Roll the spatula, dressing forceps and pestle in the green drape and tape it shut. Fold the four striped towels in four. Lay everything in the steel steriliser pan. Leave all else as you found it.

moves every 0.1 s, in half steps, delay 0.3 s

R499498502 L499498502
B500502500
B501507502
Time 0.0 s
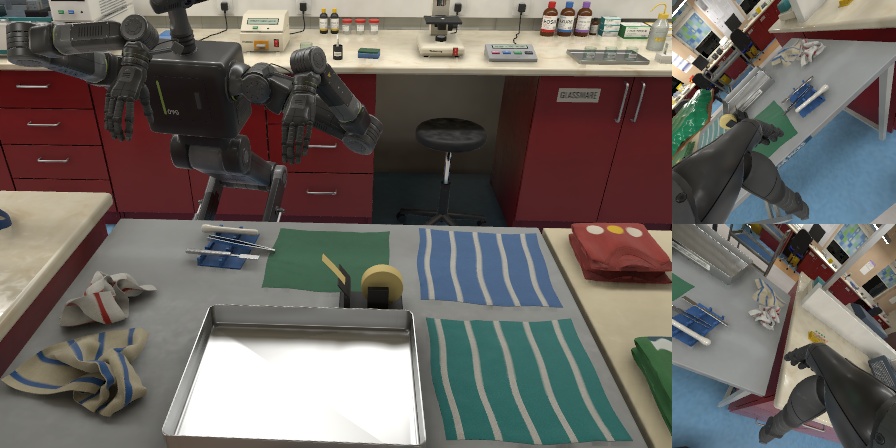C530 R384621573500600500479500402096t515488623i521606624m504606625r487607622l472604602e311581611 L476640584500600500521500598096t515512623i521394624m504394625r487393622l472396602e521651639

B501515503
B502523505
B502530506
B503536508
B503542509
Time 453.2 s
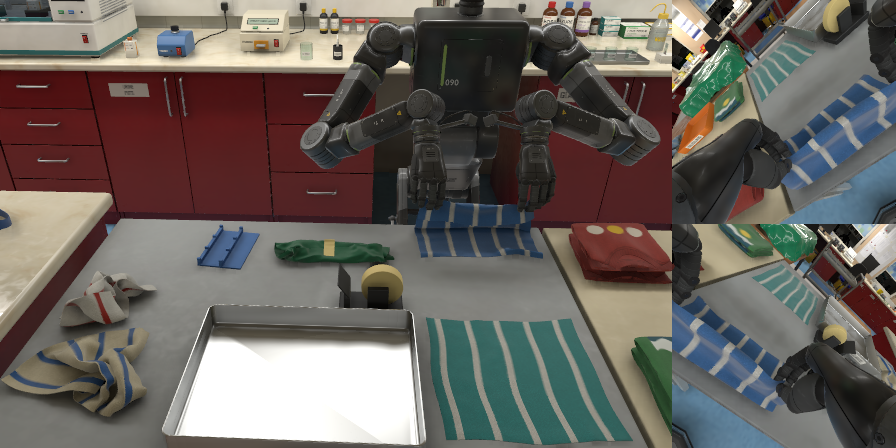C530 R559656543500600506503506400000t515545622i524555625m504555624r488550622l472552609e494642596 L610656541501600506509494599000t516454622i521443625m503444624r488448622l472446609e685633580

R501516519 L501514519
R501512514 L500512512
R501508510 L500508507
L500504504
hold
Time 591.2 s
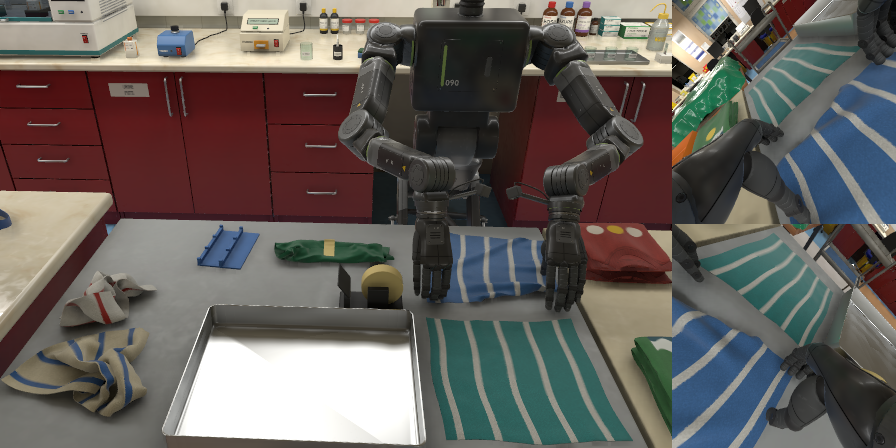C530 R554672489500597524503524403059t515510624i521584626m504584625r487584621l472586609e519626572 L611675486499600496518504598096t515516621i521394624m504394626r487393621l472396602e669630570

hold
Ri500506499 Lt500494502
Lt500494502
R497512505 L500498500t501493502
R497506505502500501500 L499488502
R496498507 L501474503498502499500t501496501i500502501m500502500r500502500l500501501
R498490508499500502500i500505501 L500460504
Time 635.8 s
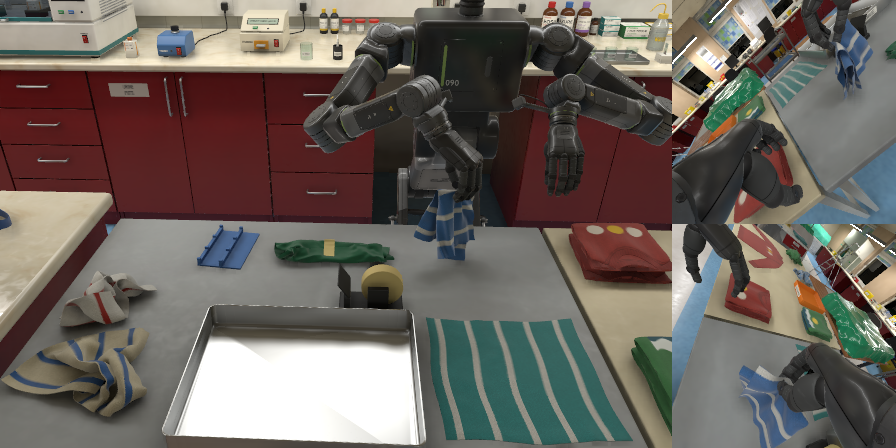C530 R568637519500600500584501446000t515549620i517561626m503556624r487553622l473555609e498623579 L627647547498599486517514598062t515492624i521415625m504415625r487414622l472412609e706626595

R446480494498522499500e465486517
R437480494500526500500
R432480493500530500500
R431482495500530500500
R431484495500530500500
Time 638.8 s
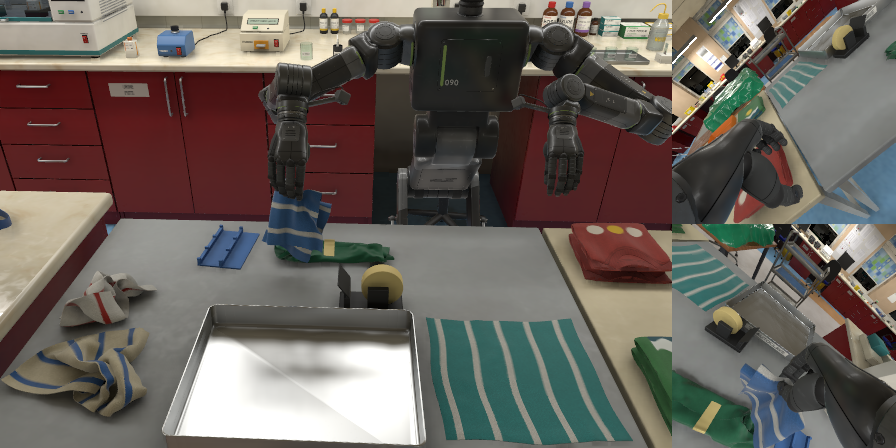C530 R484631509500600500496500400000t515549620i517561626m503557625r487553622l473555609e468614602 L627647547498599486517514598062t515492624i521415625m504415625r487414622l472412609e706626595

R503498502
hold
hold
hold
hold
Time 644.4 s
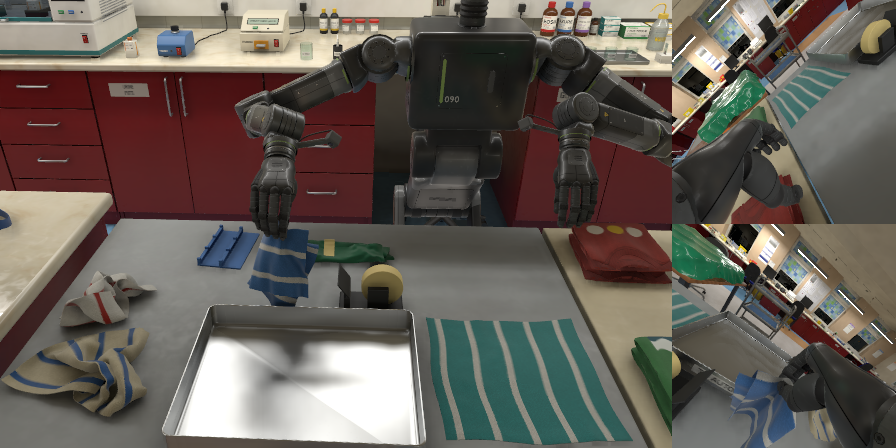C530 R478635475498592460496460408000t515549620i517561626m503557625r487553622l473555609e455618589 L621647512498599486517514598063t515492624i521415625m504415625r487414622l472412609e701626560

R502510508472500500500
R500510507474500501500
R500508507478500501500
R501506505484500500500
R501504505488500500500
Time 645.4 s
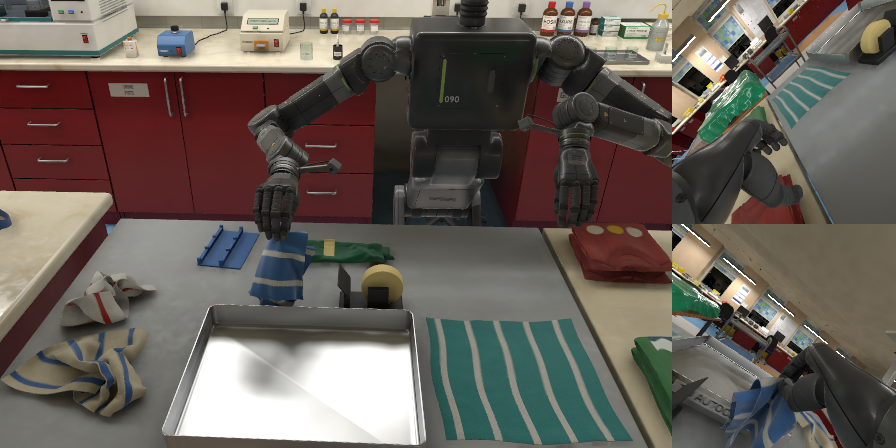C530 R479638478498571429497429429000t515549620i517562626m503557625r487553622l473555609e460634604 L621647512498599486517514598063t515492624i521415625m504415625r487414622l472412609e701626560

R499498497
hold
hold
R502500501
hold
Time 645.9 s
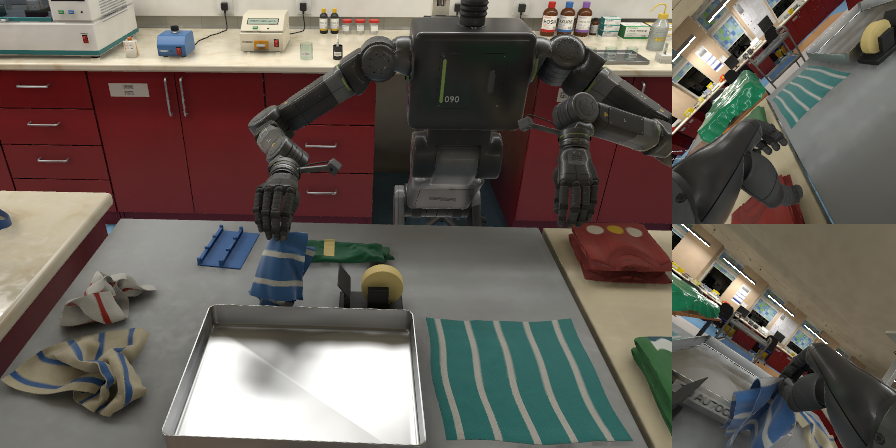C530 R478638478498571429497429429000t515549620i517562626m503557625r487553622l473555609e460634604 L621647512498599486517514598063t515492624i521415625m504415625r487414622l472412609e701626560

hold
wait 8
R502502501
R501506503
R501514505
R502518508
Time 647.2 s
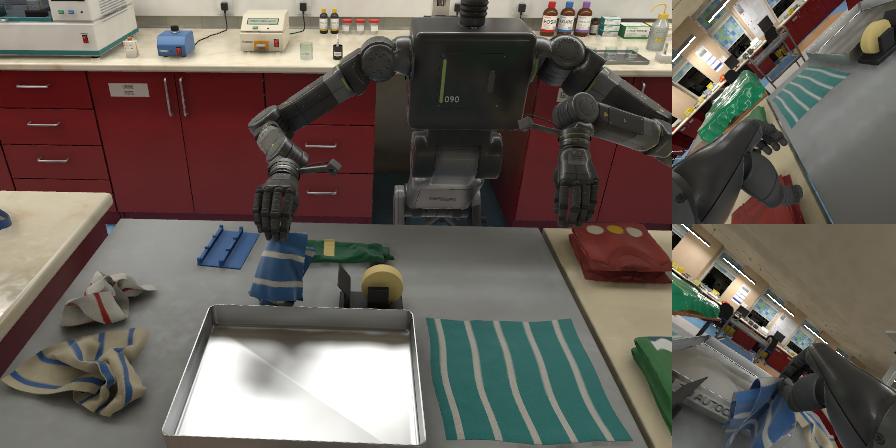C530 R478639478497571429497429429000t515549620i517562626m503557625r487553622l473555609e460634604 L621647512498599486517514598063t515492624i521415625m504415625r487414622l472412609e701626560

R502524508
R503526511
R502530513
R503530515502500501500
R502530517
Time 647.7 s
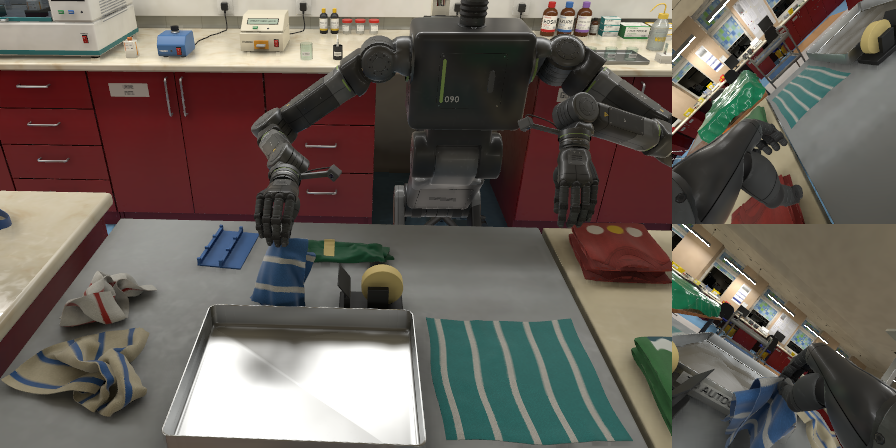C530 R479643479498571429497429429000t515549620i517562626m503557625r487553622l473555609e462636605 L621647512498599486517514598063t515492624i521415625m504415625r487414622l472412609e701626560

R502528517502502501500
R502528517502502501500
R502528517503500499500
R501526519
R502526520504500500500
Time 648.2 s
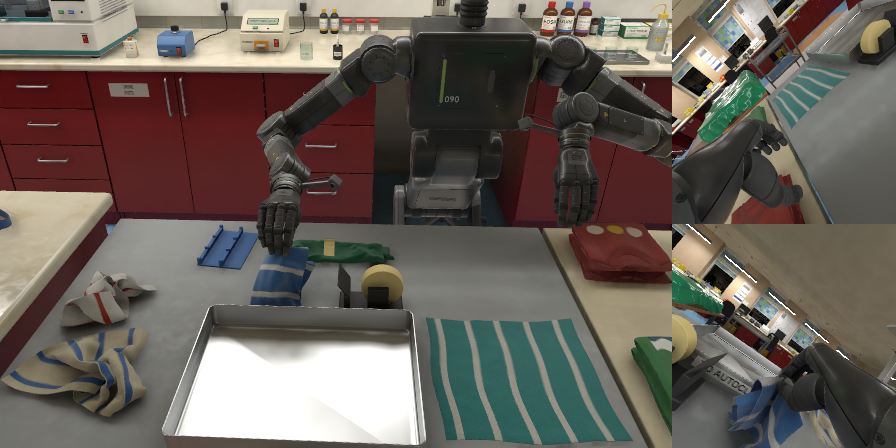C530 R479651483497571430497430429000t515549620i517562626m503557625r487553622l473555609e465640610 L621647512498599486517514598063t515492624i521415625m504415625r487414622l472412609e701626560

R502526520
R502526520504500500500
R502526520504500500500
R502524520504500500500
R503524523507500500500
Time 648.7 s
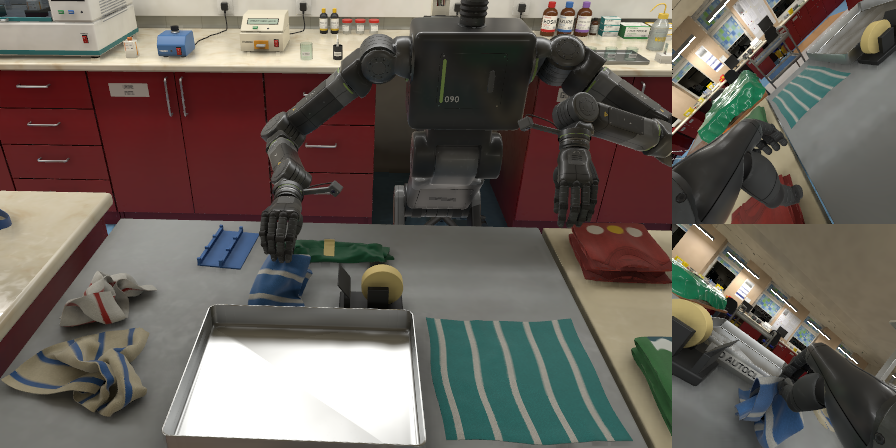C530 R479659488497574432497432427000t515549620i517562626m503557625r487553622l473555609e467643616 L621647512498599486517514598063t515492624i521415625m504415625r487414622l472412609e701626560

R503524523507500500500
R500524523507500500500
R500522523506500501500
R502520524507500500500
R502518524507500500500
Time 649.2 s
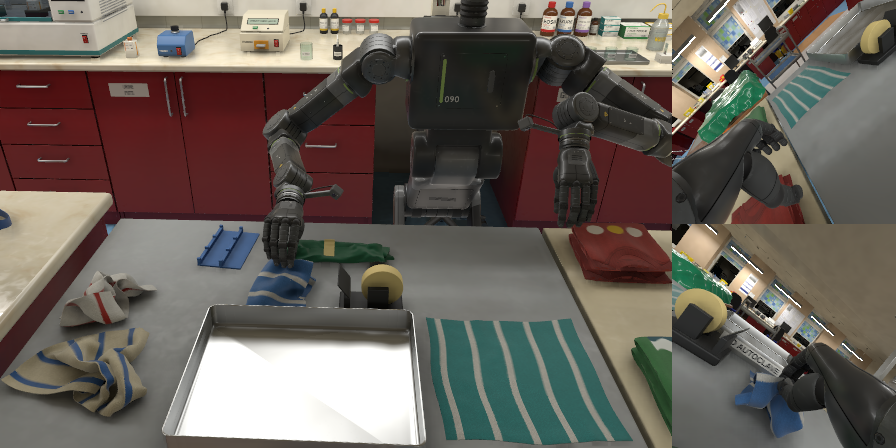C530 R479664493497577436497436424000t515549620i517562626m503557625r487553622l473555609e467642619 L621647512498599486517514598063t515492624i521415625m504415625r487414622l472412609e701626560

R503516523507500500500
R502512520507500500500
R501508514507500500500
R500506512e490486506
hold
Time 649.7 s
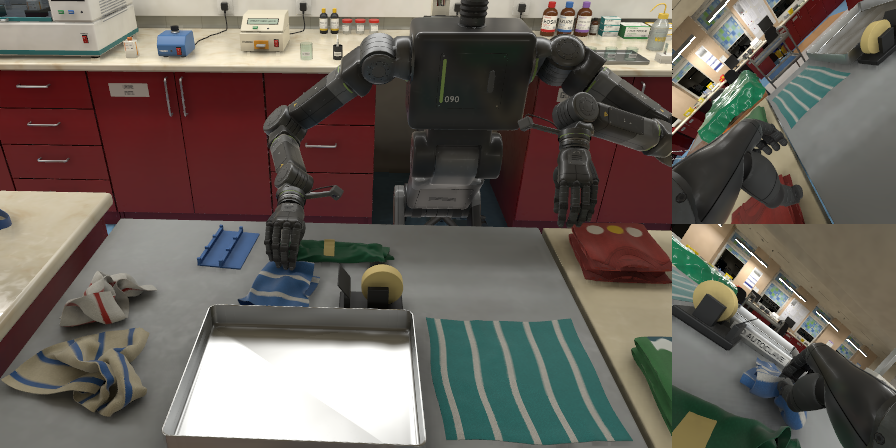C530 R480669500497580440497440420000t515549620i517562626m503557625r487553622l473555609e467641624 L621647512498599486517514598063t515492624i521415625m504415625r487414622l472412609e701626560

hold
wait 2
Rt503516492i503480493m501493497r500501500l500501500
Rt501499500i503490497m501499499r500504500l500505500
R502498501t499487504i503497499m501502500r500506500l500506500
Rt498485504m500503501r500505500l500505500
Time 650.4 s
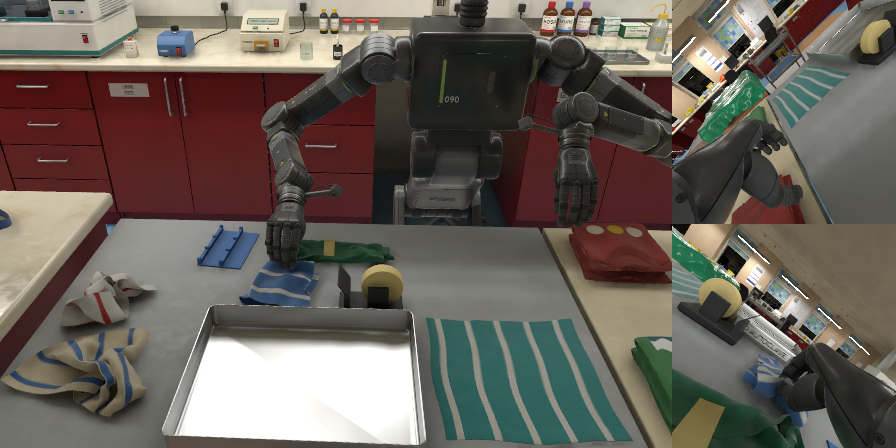C530 R479671502497582442497442418000t515549620i517562626m503557625r487553622l473555609e466639626 L621647512498599486517514598063t515492624i521415625m504415625r487414622l472412609e701626560

Rt498486503m500503501r500503500l500503500
R500498500i500502500m500503500r500503500l500503500
Rt500497500i500503500r500503500l500503500
Rm500502500
R502498501
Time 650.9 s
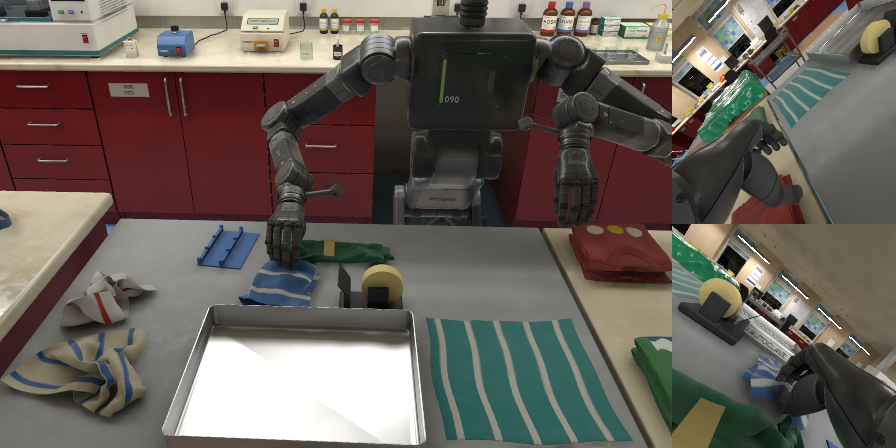C530 R480671502497582442497442418009t515535624i521558625m504559625r487559621l473561609e466639626 L621647512498599486517514598063t515492624i521415625m504415625r487414622l472412609e701626560

Rt500498500i500503500m500503500r500503500l500503500
R501498503504500500500
R501496503509500501500t500497500i500503500m500503500r500503500l500503500
R501494503512500500500t500497500i500503500m500502500r500503500l500502500
R501494503512500500500m500503500l500503500
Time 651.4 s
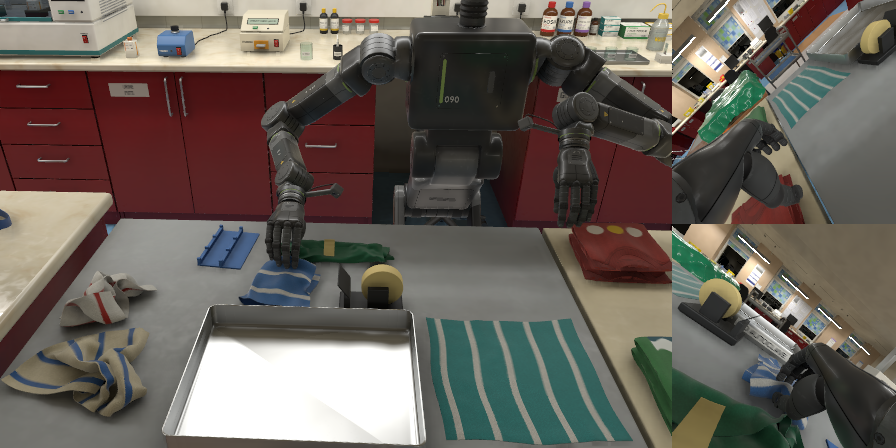C530 R480670502497582442497442418016t515531624i521562625m504562625r487562621l473565609e466639626 L621647512498599486517514598063t515492624i521415625m504415625r487414622l472412609e701626560

R501494503510500499500t500497500i500503500m500503500r500503500l500503500
R502494504510500499500m500503500l500503500
R501488503513500498500t500497500i500503500m500502500r500503500l500502500
R502482501514500499500t500497500m500502500l500502500
R500480500516500500500i500502500m500502500r500502500l500502500
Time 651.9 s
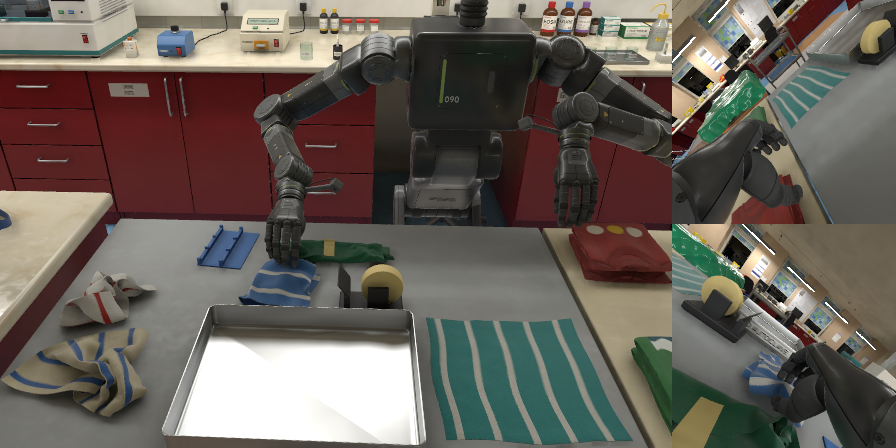C530 R479670503497586449496449414024t515527624i521566625m504567625r487567621l472569609e461633624 L621647512498599486517514598063t515492624i521415625m504415625r487414622l472412609e701626560

R502480501516500500500t501497500i500502500m500502500r500502500l500503500
R502480501516500500500m500502500l500502500
R502480501514500499500
R501480498512500500500
R501478498509500501500t500499500i500501500m500501500r500501500l500501500
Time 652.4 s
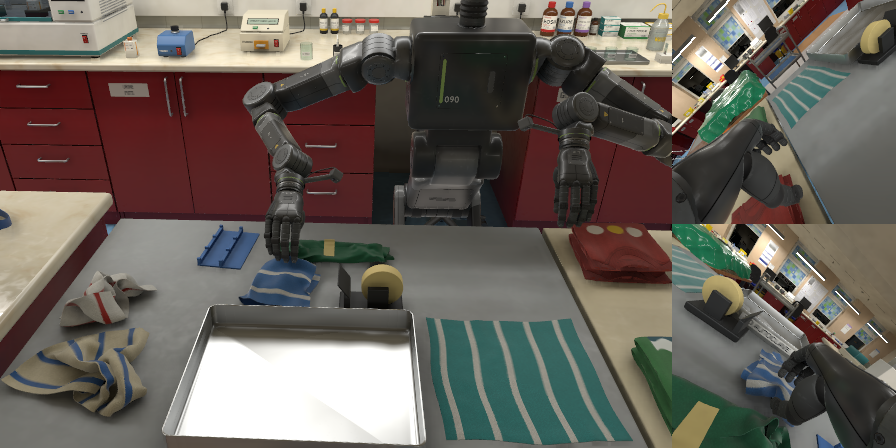C530 R479667504498592460496460409032t515524624i521570625m504570625r487571622l472573609e454622619 L621647512498599486517514598063t515492624i521415625m504415625r487414622l472412609e701626560

R502474497509500501500
R502468497512500500500t500498500i500502500m500502500r500502500l500502500
R501462491514500499500t500499500m500501500
R500456488517500498500t500498500i500502500m500501500r500502500l500502500
R499454486517500498500t500499500m500501500
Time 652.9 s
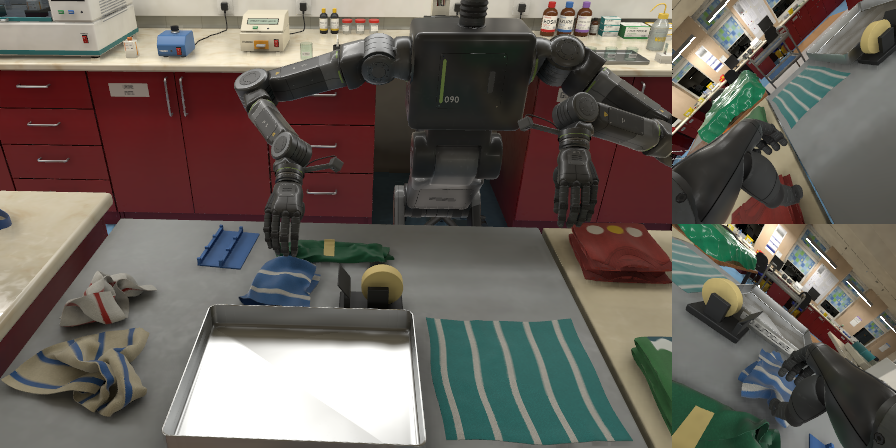C530 R480662505498595469496469405035t515522624i521571625m504572625r487572622l472574609e450612614 L621647512498599486517514598063t515492624i521415625m504415625r487414622l472412609e701626560

R499456486517500498500t500498500i500501500r500501500
R503460483514500499500t500499500m500501500
R504462481513500501500t500498500i500501500m500502500r500501500l500501500
R507464476512500500500t500499500
R508466470512500500500t500499500i500502500r500502500l500502500
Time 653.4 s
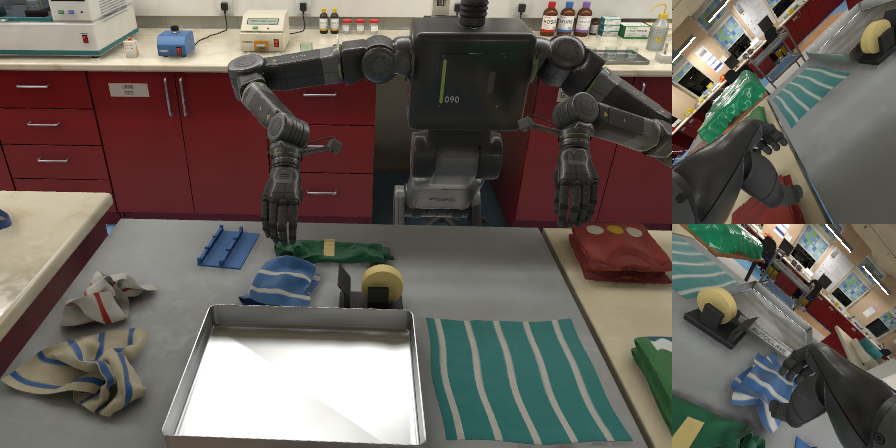C530 R479652502499598482495482402039t515520624i521574625m504574625r487575622l472577609e448602607 L621647512498599486517514598063t515492624i521415625m504415625r487414622l472412609e701626560

R512468468512500500500t500499500
R512468463512500500500t500498500m500501500
R514470460512500500500i500501500
R515472458512500500500m500501500r500501500l500501500
R514476460509500501500
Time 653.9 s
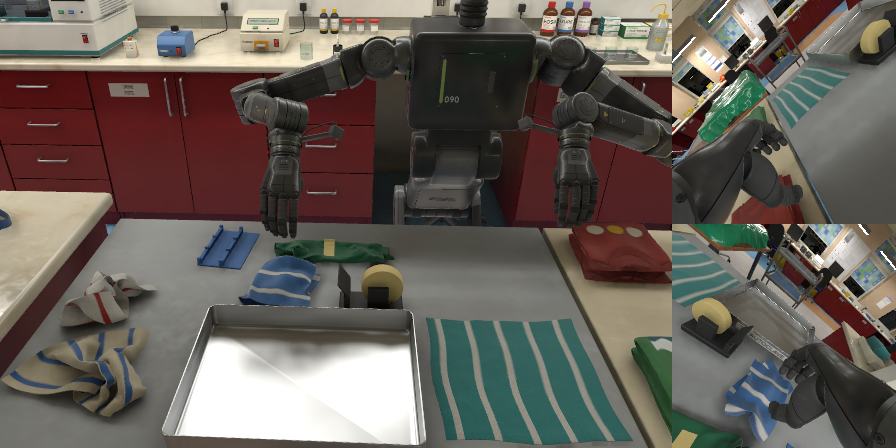C530 R481643496500600494495494400043t515518624i521576625m504576625r487577622l472578609e453616592 L621647512498599486517514598063t515492624i521415625m504415625r487414622l472412609e701626560

R511480465507500500500
R509484473506500501500
R508488482504500500500
R506494490
hold
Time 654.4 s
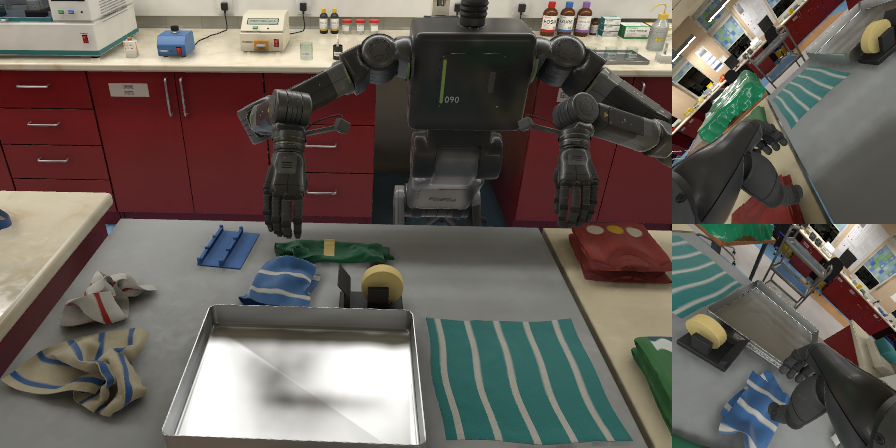C530 R484638487500600502496502400045t515517624i521577625m504577625r487577622l472579609e458619578 L621647512498599486517514598063t515492624i521415625m504415625r487414622l472412609e701626560

hold
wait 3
R499496502
hold
hold
R501498503
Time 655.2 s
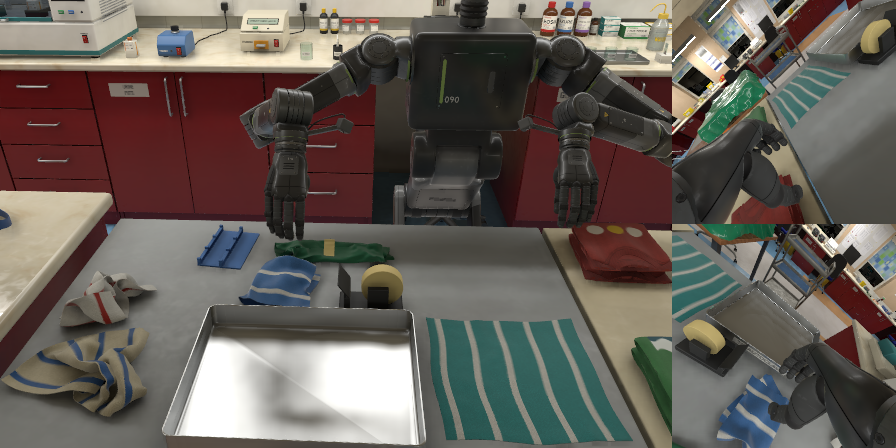C530 R485637484500600504496504400045t515517624i521577625m504577625r487577622l472579609e460619574 L621647512498599486517514598063t515492624i521415625m504415625r487414622l472412609e701626560

hold
hold
R510494499 L500498493
R520492493 L497498485t500499500
R532488488 L495496472502500501500
R541486484497498501500 L495496465r500501500l501501500
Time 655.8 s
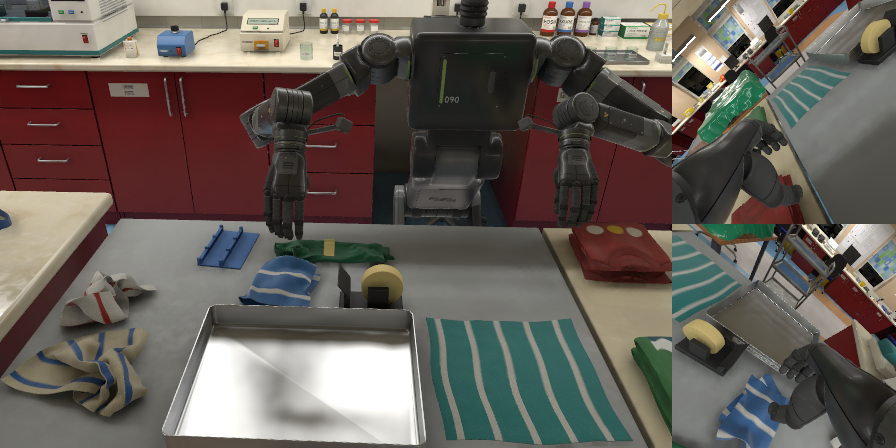C530 R484637485500600504496504400045t515517624i521577625m504577625r487577622l472579609e460619574 L621647512498599486517514598063t515492624i521415625m504415625r487414622l472412609e701626560

R553484480 L492494454503498499500i500501500m500501500
R562482476 L491494447t500499500i500501500m501500500r500502500l500501500
R565480471498498499500 L490496441503498499500t500495500i500502500m500501500r500501500l500501500
R565484471 L490496441t500498500i500502500m500502500r500501500l500501500
R564486470497498501500 L491496444503500499500t500495500i500503500r500501500l500501500
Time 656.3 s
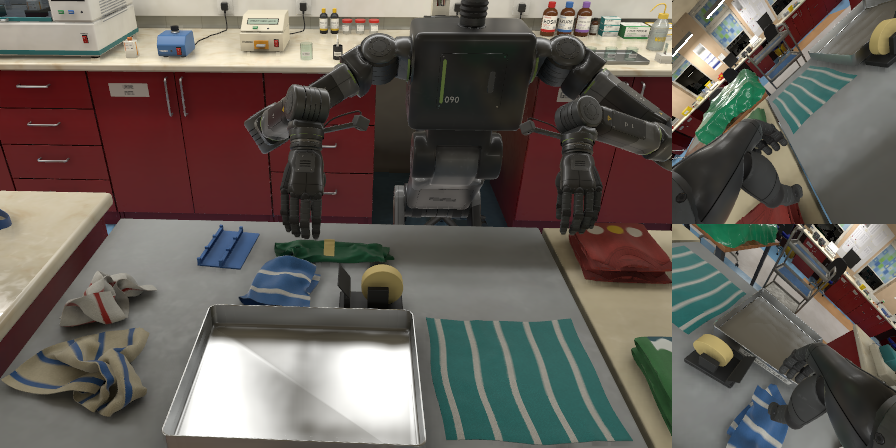C530 R494634481500600503496503400045t515517624i521577625m504577625r487577622l472579609e464620569 L620646503498599488516512598061t515491624i521415625m504415625r487415622l473413609e698626557

R564488470497498501500 L491496444t499500500i500501500m500502500l500501500
R563490471497498501500 L491496444502498501500t500501500r500501500
R562492469497498501500 L489496443502498501500t500501500i500501500m500502500r500502500l500501500
R562496469497498501500 L491496444m500501500e472490472
R563498467 L490498446501498498500i500501500l500501500e474488473
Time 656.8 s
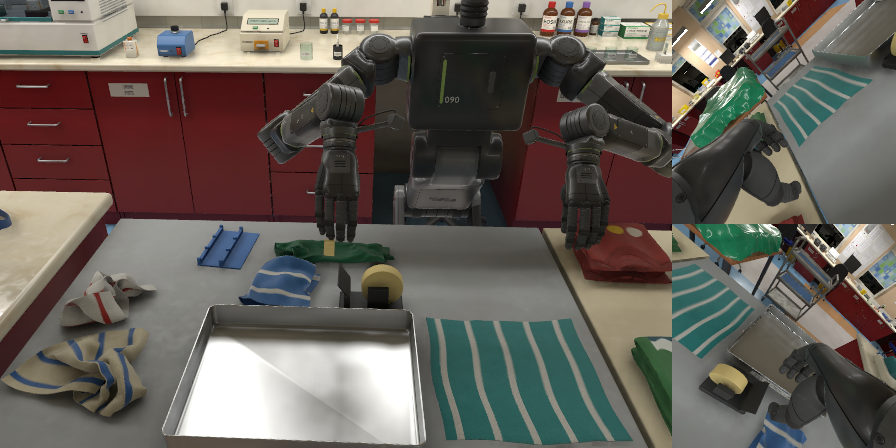C530 R509631473500600501498501400045t515517624i521577625m504577625r487577622l472579609e473621556 L617646488498600491516509598055t515487624i521418625m504417625r487416622l473415609e691626549

R567500464498498499500 L490498446501498498500t500495500i500502500m500501500l500501500
R568502463 L490498446t500499500i500501500r500501500l500501500
R569504461 L491500444502500501500t500496500i500502500m500502500
R569506461 L491500444502498501500t500499500i500501500m499500500r500501500l500501500
R569508461 L491502444t500501500m500501500
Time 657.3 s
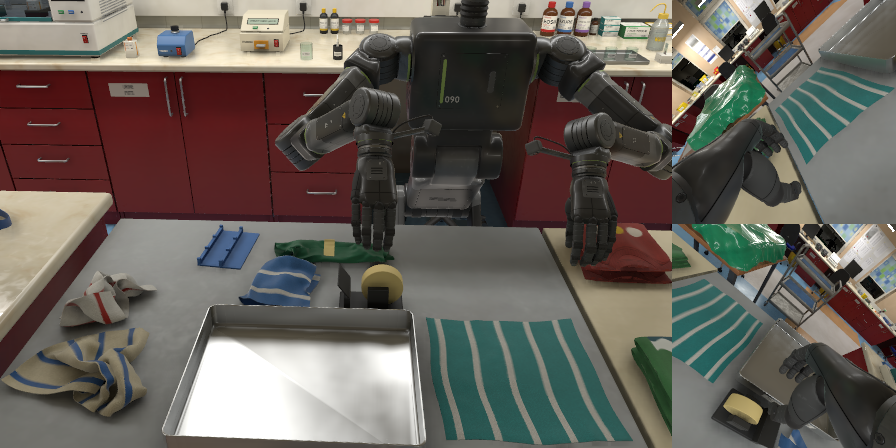C530 R527631463500600500500500400045t515517624i521577625m504577625r487577622l472579609e487620544 L614646473499600493515507599052t515486624i521420625m504419625r487418622l473417609e682624541

R565510459 L491506447501498498500t500501500r500501500l500501500
R561512459 L491508447
R556514458 L491510447t500499500r500501500
R546516460499498502500 L490512446500498500500t500499500m500501500
R539516460 L491516447m500501500r500501500l500501500
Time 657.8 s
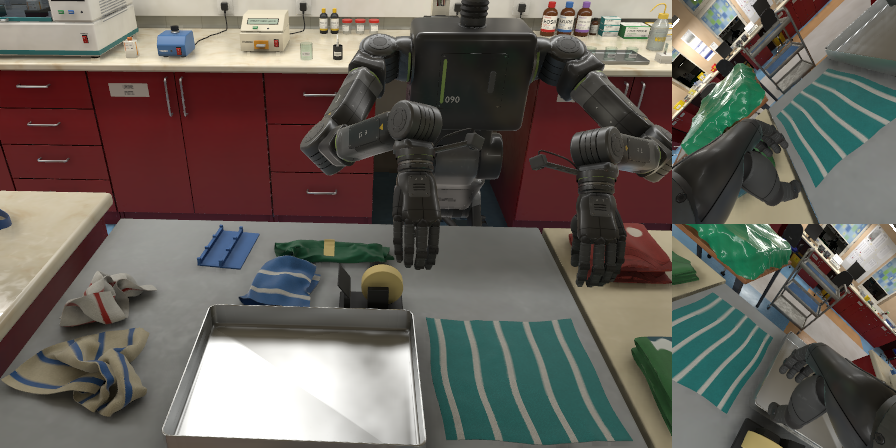C530 R542633454500600500500500400045t515517624i521577625m504577625r487577622l472579609e499618537 L612647460499600495514505599050t515486624i521421625m504420625r487419622l472418609e675622536

R527520460 L490518448500498500500i500501500
R520524461498500499500 L491520447500498500500r500501500
R514532460 L489522447i500501500m500501500
R511540460 L490522446502498501500m500501500r500501500l500501500
R510550459 L490522446t500495500i500503500m500501500
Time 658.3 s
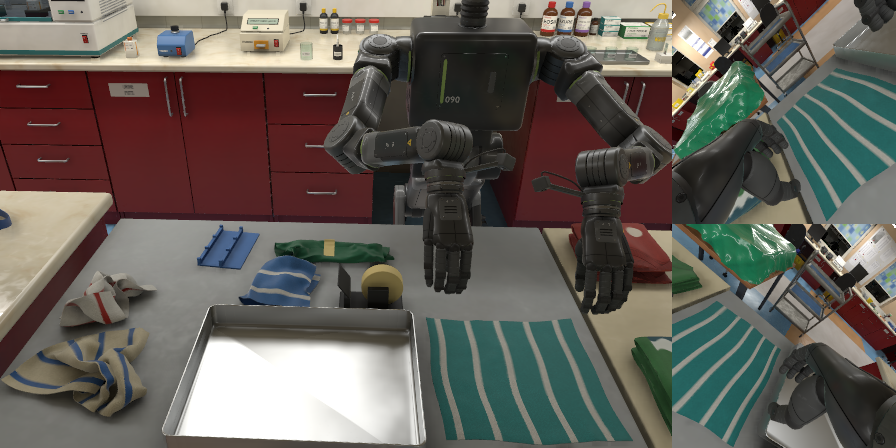C530 R552638443499600501501501400045t515517624i521577625m504577625r487577622l472579609e512615532 L610651446499600497513503599049t515485624i521421625m504421625r487420622l472419609e666621531

R508556463 L490524448501500498500t500499500i500501500
R506556466 L491522456
R503548471 L493518464500498500500r500501500
R500536479 L495512472
R498526487 L498508480
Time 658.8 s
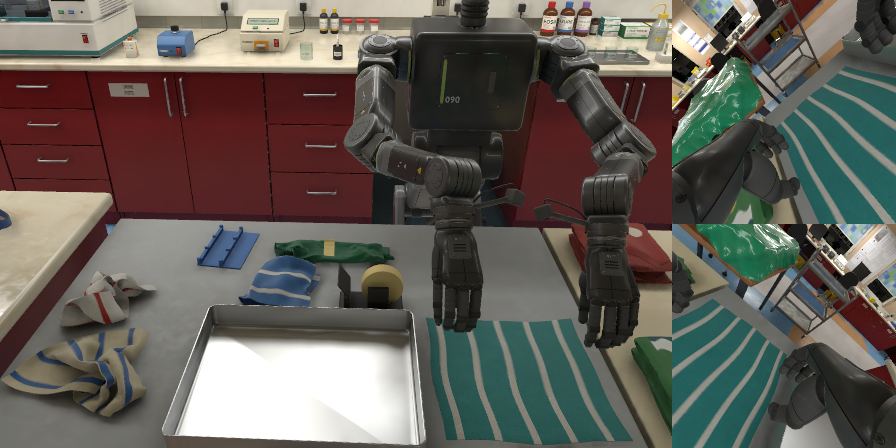C530 R555650433500600501501501400045t515517624i521577625m504577625r487577622l472579609e522613529 L608658433500600499512501599045t515483624i521423625m504422625r488421622l472420609e652617527

R499514495
hold
hold
hold
hold
